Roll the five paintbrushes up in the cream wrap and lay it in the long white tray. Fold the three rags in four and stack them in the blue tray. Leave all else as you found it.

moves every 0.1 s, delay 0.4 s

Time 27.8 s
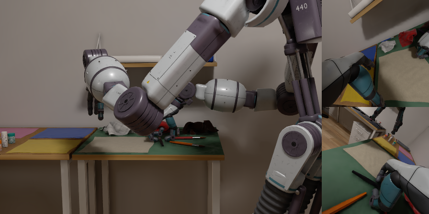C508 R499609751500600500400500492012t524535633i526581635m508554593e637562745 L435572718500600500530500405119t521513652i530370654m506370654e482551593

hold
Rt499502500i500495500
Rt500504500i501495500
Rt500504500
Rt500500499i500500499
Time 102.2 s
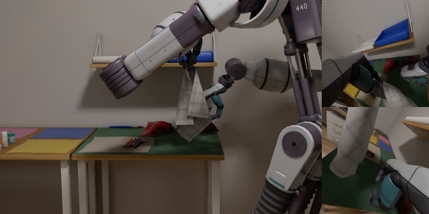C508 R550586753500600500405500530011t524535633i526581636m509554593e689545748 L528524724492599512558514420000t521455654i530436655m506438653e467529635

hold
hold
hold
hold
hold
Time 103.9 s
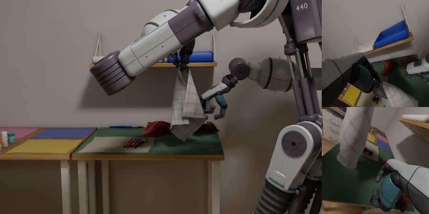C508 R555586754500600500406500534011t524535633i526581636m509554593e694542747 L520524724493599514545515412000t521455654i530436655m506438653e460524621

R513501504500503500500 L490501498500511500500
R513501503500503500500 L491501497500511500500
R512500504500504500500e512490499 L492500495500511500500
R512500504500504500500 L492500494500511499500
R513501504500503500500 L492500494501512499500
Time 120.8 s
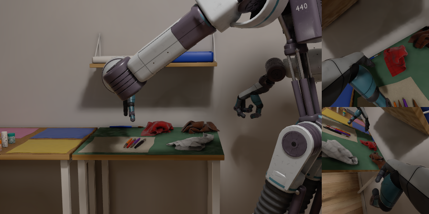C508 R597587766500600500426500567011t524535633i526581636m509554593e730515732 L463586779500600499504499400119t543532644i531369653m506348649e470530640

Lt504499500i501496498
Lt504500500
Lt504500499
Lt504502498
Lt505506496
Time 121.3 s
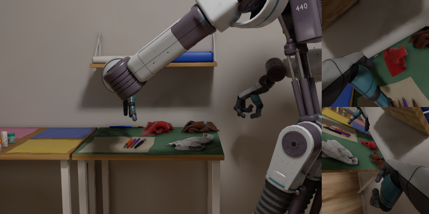C508 R597587766500600500426500567011t524535633i526581636m509554593e730515732 L463586779500600499504499400119t550533642i531370654m506344649e470530640

Lt502503498i500496498
Lt504502498
Lt506503496
Lt507501497i499496498
Lt506501497i500496498
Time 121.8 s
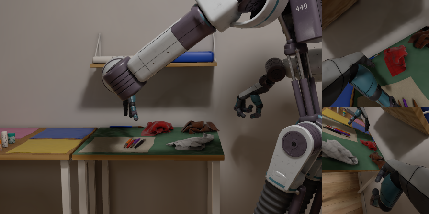C508 R597587766500600500426500567011t524535633i526581636m509554593e730515732 L463586779500600499504499400119t557533641i532371654m506344649e470530640

Lt503500499
Lt503499500
Li501496499
Lt504499499
Lt507501497i500496499
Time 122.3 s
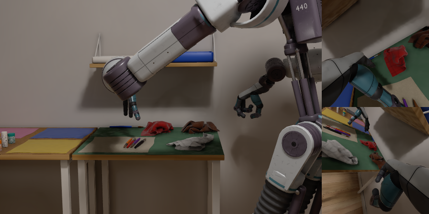C508 R597587766500600500426500567011t524535633i526581636m509554593e730515732 L463586779500600499504499400119t565534638i531373654m506344649e470530640

Li500496499
Li500496498
Lt506504495i500496498
Lt507504494
Lt507503494i500496498
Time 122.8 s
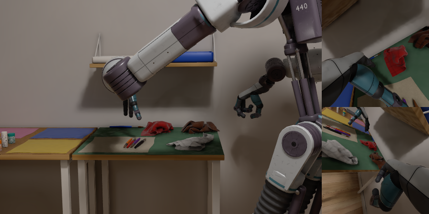C508 R597587766500600500426500567011t524535633i526581636m509554593e730515732 L463586779500600499504499400119t571532637i532370654m506344649e470530640

Lt507501496
Li501495498
Lt513483501i501489496m500498499
Lt531440493i503477489m500489495
Lt525389476i505461475m500482490
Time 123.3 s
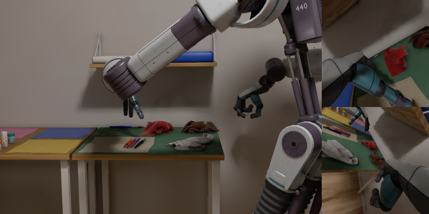C508 R597587766500600500426500567011t524535633i526581636m509554593e730515732 L463586779500600499504499400119t581533632i531371654m506344649e470530640

Lt485364462i505464473m500476485
Lt461397467m501480485
Lt458445482i502488488m501485487
Lt476483496i501493493m500492492
Lt488494499i501494494
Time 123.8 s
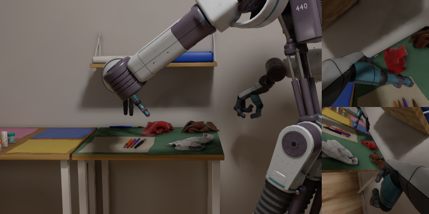C508 R597587766500600500426500567011t524535633i526581636m509554593e730515732 L463586779500600499504499400114t616477626i534351645m506334644e470530640

Lt494497499i498502502m500506506
Li497507507m500508508
Li497506506m500508508
Li498506506m500508507
Li499506505m500508507
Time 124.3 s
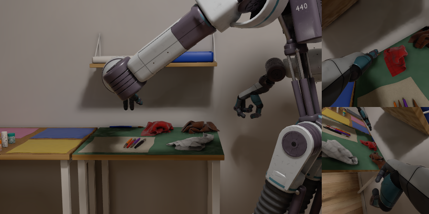C508 R597587766500600500426500567011t524535633i526581636m509554593e730515732 L463586779500600499504499400035t576374592i537326624m506311627e470530640

Lm500509507
Li499506505m500509507
hold
Li500504503m500505503
Li500507505
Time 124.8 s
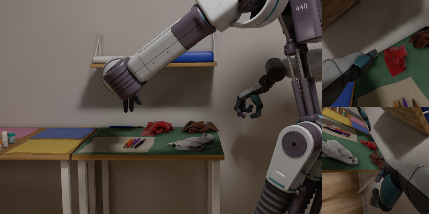C508 R597587766500600500426500567011t524535633i526581636m509554593e730515732 L463586779500600499504499400022t573372592i534335633m506323638e470530640

Li500507505m500502501
Lm500503501
Li500504502
L500501501500499500500m500503501
L499504503501499500500m500503501
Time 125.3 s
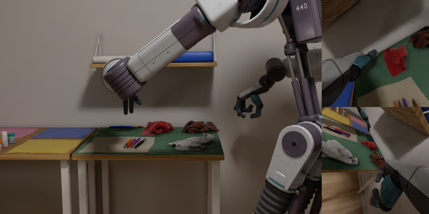C508 R597587766500600500426500567011t524535633i526581636m509554593e730515732 L463586779500600499504499400013t573372592i533343639m506333646e470530640

L498507506502499500500i500501501m500503501
L497510511503499500500i499502502m500503501
L496513515504498501500i500502501m500503501
L496515517505498501500i500499499m500503501
L497514518505498501500i500497498m500503501
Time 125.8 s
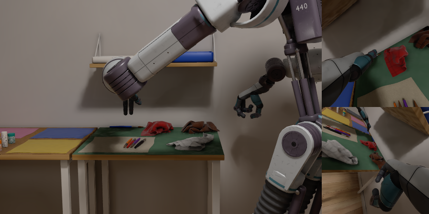C508 R597587766500600500426500567011t524535633i526581636m509554593e730515732 L463587780500600500505500400008t573372592i533349643m506337647e470531640

L497512519505497501500i500496498m500503501
L497512519505497501500i500496498
L497512519504498501500i500496498
L497511520504498501500i500498499
L498509521
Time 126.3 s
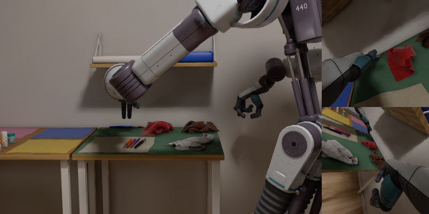C508 R597587766500600500426500568011t524535633i526581636m509554593e730515732 L461594788500600507508507401004t573372592i532353646m506342649e475534645

L498509521i500501500
L498507522i501500500
L499508522i500498499
L499507522
L499505521
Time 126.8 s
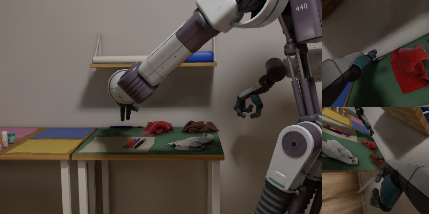C508 R597587766500600500426500568011t524535633i526581636m509554593e730515732 L459600799499599513512513402005t573372592i533348643m506344649e481535655

L499503517i500501500
L500502512
L500500506
L500501501i500501501
Li500502501
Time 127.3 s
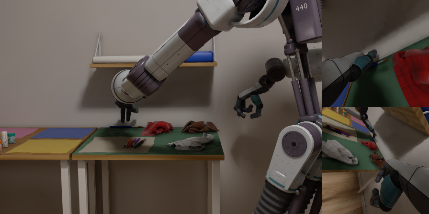C508 R597587766500600500426500568011t524535633i526581636m509554593e730515732 L459603811499599513512513402006t573372592i533348642m506344649e488530670

Li500501501
Li500499499
L500501501500500501500i500499500
L499502502500501503500i500499499
L499504502501501504500
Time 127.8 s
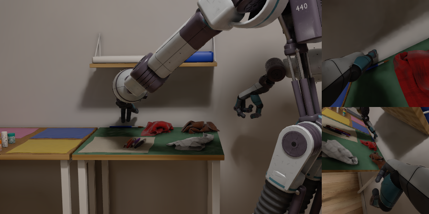C508 R597587766500600500426500568011t524535633i526581636m509554593e730515732 L459604814498599514512514402004t573372592i532351644m506344649e490529674

L499505503501501505500i500499500
L500506503500501506500
L500504503500501506500
L499504501500501505500i500499500
L499504501500501504500
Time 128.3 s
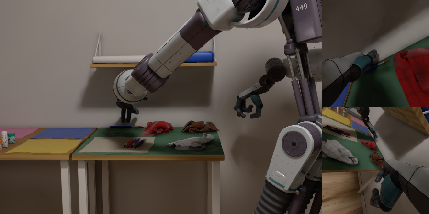C508 R597587766500600500426500567011t524535633i526581636m509554593e730515732 L458605815494599515511515402003t573372592i532353645m506344649e491529675

hold
Li500499499
hold
hold
hold
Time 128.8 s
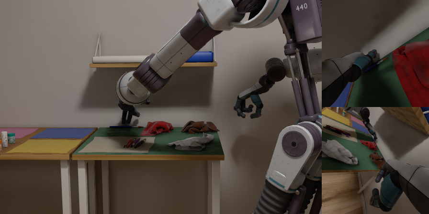C508 R597587766500600500426500568011t524535633i526581636m509554593e730515732 L458607816485598515507516402005t572372591i533349644m506344649e492529676

L499500501
L499501502
hold
L501500502
L501500502
hold
L500501501
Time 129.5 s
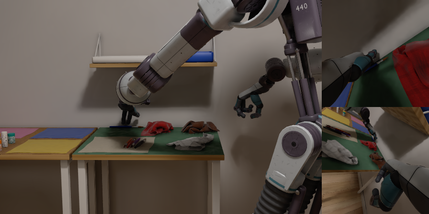C508 R597587766500600500426500567011t524535633i526581636m509554593e730515732 L457608817485598515507516402004t573372592i532352645m506344649e493529677

L500501502
L500501502
L500500502
L499500502
hold
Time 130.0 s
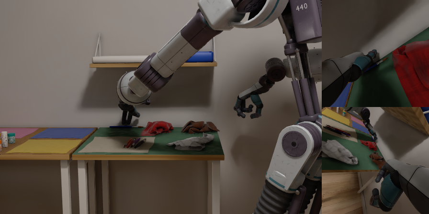C508 R597587766500600500426500567011t524535633i526581636m509554593e730515732 L458608817485598515507516402004t573372592i532352645m506344649e493528678

hold
hold
L500501500
hold
L500502500
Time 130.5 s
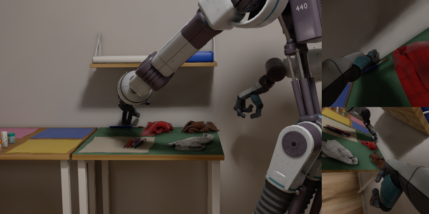C508 R597587766500600500426500567011t524535633i526581636m509554593e730515732 L458608818485598515507516402004t573372592i532352645m506344649e494527679

L500502500
L500503500
hold
L501502500
L501502500
L500503500
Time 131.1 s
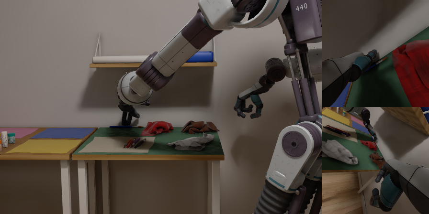C508 R597587766500600500426500568011t524535633i526581636m509554593e730515732 L458609818485598515507516402004t573372592i532352645m506344649e495528680

L500502500
L500502500
L500502500
L500502501
L500502501
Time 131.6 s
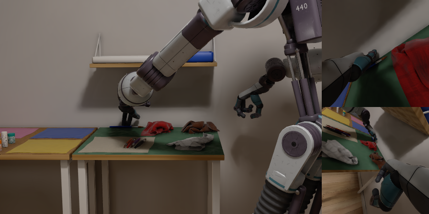C508 R597587766500600500426500568011t524535633i526581636m509554593e730515732 L458610818485598515507516402004t573372592i532352645m506344649e496528680

L500503500
Lm499499499
L499503500
L499503500
L500500500m500499500
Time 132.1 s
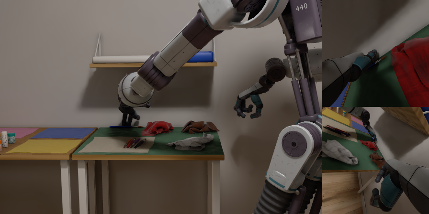C508 R597587766500600500426500567011t524535633i526581636m509554593e730515732 L458611819485598515507516402003t573372592i532352645m506345649e497527681

hold
hold
Lm501499500
Li501496498
hold
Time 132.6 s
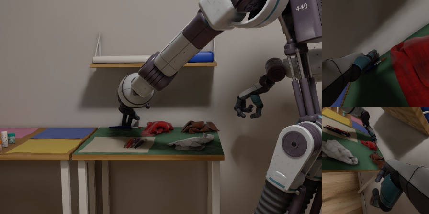C508 R597587766500600500426500567011t524535633i526581636m509554593e730515732 L458612818485598515507517402004t573372592i532351645m506344649e497528681

Li501496498
Li500496497
L500500499500499500500m500500499
L501500498
L501500495499498500500m499500499
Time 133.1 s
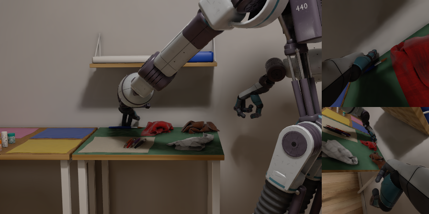C508 R597587766500600500426500567011t524535633i526581636m509554593e730515732 L458612818485598515507516402005t573372592i533349643m506344649e497528681

L501499493500498500500m499500500
L501500492500498500500i500497498
L501500491500497500500
L502499493500497500500
L502500492500497500500
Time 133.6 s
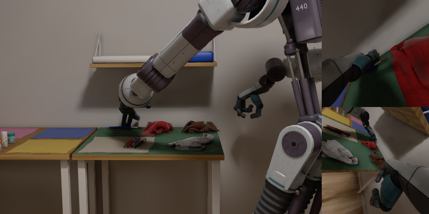C508 R597587766500600500426500568011t524535633i526581636m509554593e730515732 L458612817485598514509516402005t572372591i533349643m506344648e496529679

L502500492500497500500i500498499
L502500492500497500500
L502500492500496500500
L502501491499496500500i500501501
L503500492500496500500
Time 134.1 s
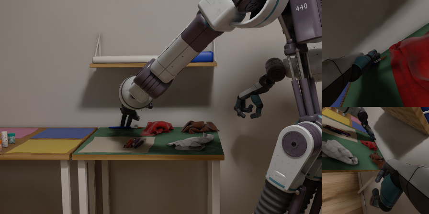C508 R597587766500600500426500567011t524535633i526581636m509554593e730515732 L458612812484598514515516402005t572372591i533349643m505344648e493534672

L503500493500496500500
L503501492500496500500i500499499
L502499493500495500500
L503501492500495500500i500497498
L503501492500496500500
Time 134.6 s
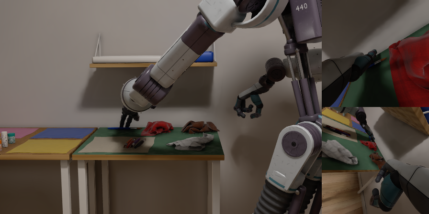C508 R597587766500600500426500567011t524535633i526581636m509554593e730515732 L460612808483598513522516404005t572372591i532350644m505344648e492538666

L502500492499496500500e499504492
L503500493499496500500i500496498
L503500493500496500500
L503500492500496500500i500498499
L503500492500496500500i500501501
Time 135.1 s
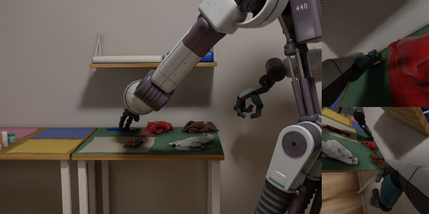C508 R597587766500600500426500567011t524535633i526581636m509554593e730515732 L461612803482598511530516406005t573372592i532350644m505344648e493543661

L503501492500495500500
L503501492500495500500i500501501
L503499493500496500500
L504499493499496500500
L504501493499495501500i500498499
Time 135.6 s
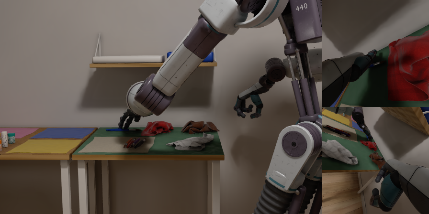C508 R597587766500600500426500567011t524535633i526581636m509554593e730515732 L462612799481598510538516409006t572372591i532348643m505344648e494546657

L504500493500495501500
L504500493500496500500
L503500493500496500500i500501500
L503500493500496500500
L503500494500496500500
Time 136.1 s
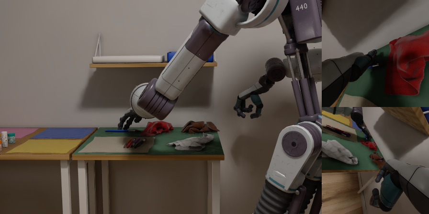C508 R597587766500600500426500567011t524535633i526581636m509554593e730515732 L464612795480598508546516413005t572372592i532349643m505344648e496550654

L502500496i500501501
L502501498499499500500i500502502
Li500501501
Li500499500
Li500498499
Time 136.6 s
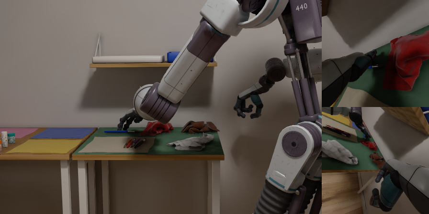C508 R597587766500600500426500567011t524535633i526581636m509554593e730515732 L466611791480598507552517416005t572372591i532349643m505344648e499553651

hold
Li500499500
hold
hold
L500496500i500498499
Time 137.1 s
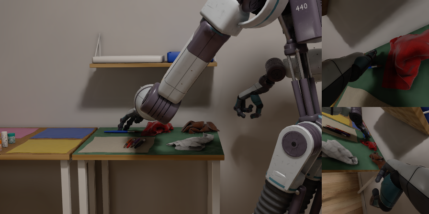C508 R597587766500600500426500567011t524535633i526581636m509554593e730515732 L466612791480598506553516416005t573372592i532349643m505344648e499553651

L500491501
L499486502e493494501
L498485503500502499500i500501500
L496486503499505497500
L495489503498509496500
